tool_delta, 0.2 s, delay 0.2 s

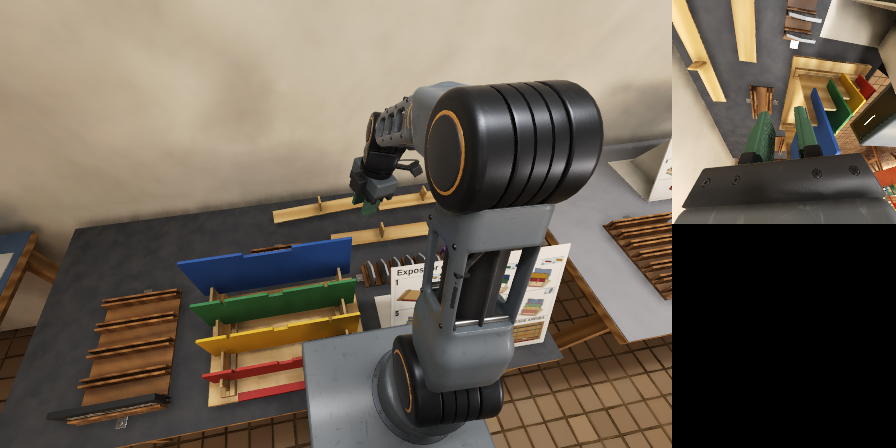R 67 542 446, -16 98 -9, 47 0 -88, 27. Base. Camera 848, 0 81 58, 100 0 0

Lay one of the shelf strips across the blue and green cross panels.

R579476526497516469500 B500500500
